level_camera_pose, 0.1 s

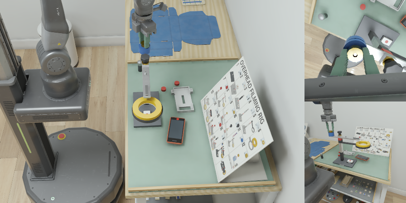R -39 983 1187, 0 100 0, 55 0 -83, 27. Base. Camera 1285, -1 75 66, 100 1 0
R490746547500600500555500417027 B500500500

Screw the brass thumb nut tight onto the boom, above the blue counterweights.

R490745547500600500555500417038
